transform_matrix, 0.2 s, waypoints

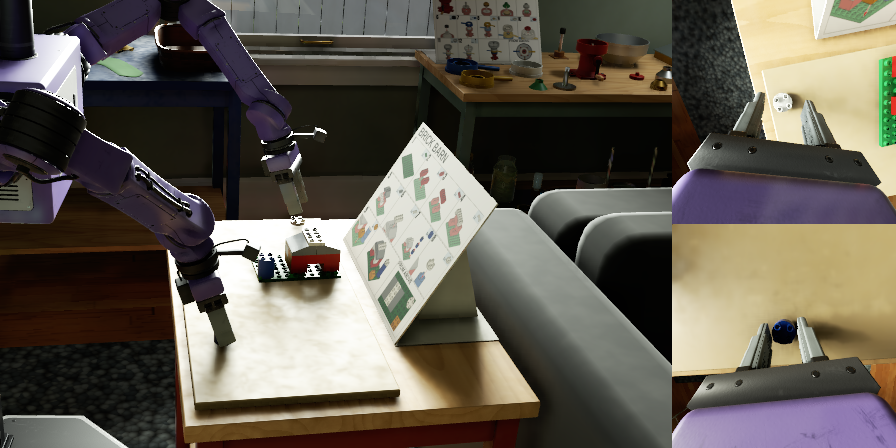R 416 -271 36, 30 6 -95, 20 -98 0, 38. L 559 217 61, 33 -7 -94, -23 -97 0, 52. Base. Camera 444 -1608 837, 10 91 -41, 99 -8 7
right matrix: 0.932 0.196 0.304 0.416 0.185 -0.981 0.063 -0.271 0.310 -0.002 -0.951 0.036; gripper: 0.038
left matrix: 0.916 -0.234 0.326 0.559 -0.222 -0.972 -0.074 0.217 0.334 -0.005 -0.942 0.061; gripper: 0.052
base: 0.000 0.000 0.000

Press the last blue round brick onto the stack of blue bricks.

right matrix: 0.932 0.196 0.305 0.417 0.186 -0.981 0.064 -0.270 0.311 -0.003 -0.950 0.035; gripper: 0.018
